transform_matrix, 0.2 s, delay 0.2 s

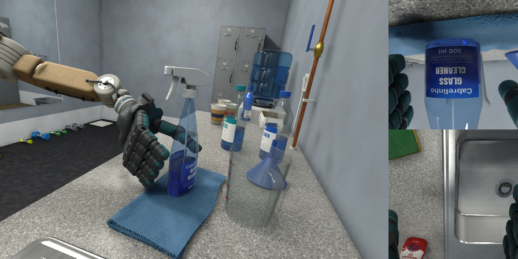R 662 -241 198, 0 0 -100, 0 100 0, 156, tips 0 -96 181, 43 93 184, 14 93 184, -14 93 184, -43 93 184. L 605 490 91, 87 -25 -43, 28 96 1, 131, tips 0 80 180, 43 -77 184, 14 -77 184, -14 -77 184, -43 -77 184. Camera 765 64 292, -25 92 -28, 95 29 10
right matrix: -1.000 -0.001 -0.003 0.662 -0.001 1.000 -0.003 -0.241 0.003 -0.003 -1.000 0.198; gripper: 0.156; thumb: 0.000 -0.096 0.181; index: 0.043 0.093 0.184; middle: 0.014 0.093 0.184; ring: -0.014 0.093 0.184; little: -0.043 0.093 0.184
left matrix: -0.413 0.279 0.867 0.605 0.125 0.960 -0.249 0.490 -0.902 0.006 -0.432 0.091; gripper: 0.131; thumb: 0.000 0.080 0.180; index: 0.043 -0.077 0.184; middle: 0.014 -0.077 0.184; ring: -0.014 -0.077 0.184; little: -0.043 -0.077 0.184

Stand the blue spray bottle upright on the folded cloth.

right matrix: -1.000 0.000 -0.003 0.661 0.000 1.000 -0.004 -0.241 0.003 -0.004 -1.000 0.198
left matrix: -0.402 0.331 0.854 0.540 0.149 0.943 -0.296 0.508 -0.903 0.008 -0.429 0.129; index: 0.043 -0.076 0.184; middle: 0.014 -0.076 0.184; ring: -0.014 -0.076 0.184; little: -0.043 -0.076 0.184
